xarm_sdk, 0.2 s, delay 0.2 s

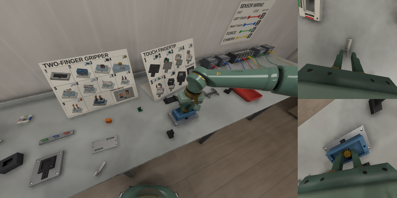R 494 -195 56, 0 0 -100, -11 99 0, 25. L 333 751 29, 0 1 -100, -96 -27 0, 25. Base. Head 0 48. Camera 173 0 504, 67 0 -75, 0 -100 0
right.set_servo_cartesian([494.1, -195.2, 56.0, -179.7, 0.0, -173.5])
right.set_gripper_position(195)
left.set_servo_cartesian([333.2, 751.2, 29.3, -179.9, 0.4, -74.4])
left.set_gripper_position(190)
base.move(0.0, 0.0, 0.0)
head.move(-0.1, 48.2)

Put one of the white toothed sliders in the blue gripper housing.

right.set_servo_cartesian([493.6, -195.0, 54.6, -179.7, -0.1, -173.5])
right.set_gripper_position(1)
left.set_servo_cartesian([333.3, 751.2, 27.0, -179.8, 0.4, -74.4])
base.move(0.0, 0.1, 0.0)
head.move(0.0, 48.2)
